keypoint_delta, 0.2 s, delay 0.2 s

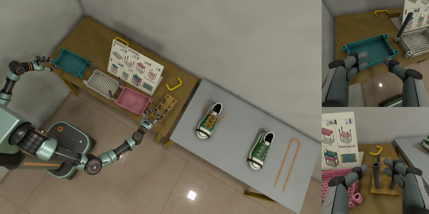R 86 1438 378, 47 31 82, 87 0 -50, 34, tips 0 -26 145, 12 25 147, -12 26 147. L -641 1415 717, 59 64 49, 64 0 -77, 34, tips 0 26 145, 12 -25 146, -12 -25 147. Base. Camera 1607, 9 96 28, 100 -9 0

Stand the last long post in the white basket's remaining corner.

R509523514495500503503501498t500500500i500500500m500500500 L500500500497500504503500497t500500500i500500500m500500500
